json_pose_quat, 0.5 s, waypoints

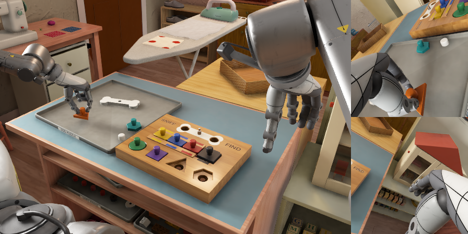R 529 -320 292, 0 0 -100, 100 0 0, 104, tips 9 -10 133, 25 112 135, 7 113 135, -11 113 131. L 500 412 58, 5 -3 -100, -87 49 -6, 6, tips 16 -36 134, 17 -67 135, 7 -48 73, -11 -44 64. Camera 33 -536 611, 61 61 -50, 71 -70 1
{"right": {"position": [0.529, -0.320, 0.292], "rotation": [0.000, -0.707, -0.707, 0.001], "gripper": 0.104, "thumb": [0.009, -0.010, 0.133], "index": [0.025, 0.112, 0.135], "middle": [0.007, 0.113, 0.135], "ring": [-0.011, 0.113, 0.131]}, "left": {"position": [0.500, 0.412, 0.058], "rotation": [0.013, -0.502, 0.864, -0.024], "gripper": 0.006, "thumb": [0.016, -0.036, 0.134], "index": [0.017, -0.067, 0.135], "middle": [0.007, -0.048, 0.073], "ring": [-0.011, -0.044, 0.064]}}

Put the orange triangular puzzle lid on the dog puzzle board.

{"right": {"position": [0.528, -0.321, 0.292]}, "left": {"position": [0.508, 0.331, 0.118], "rotation": [0.010, -0.475, 0.880, -0.021], "gripper": 0.000, "thumb": [0.016, -0.040, 0.132], "index": [0.018, -0.063, 0.133], "middle": [0.007, -0.048, 0.070], "ring": [-0.011, -0.045, 0.063]}}
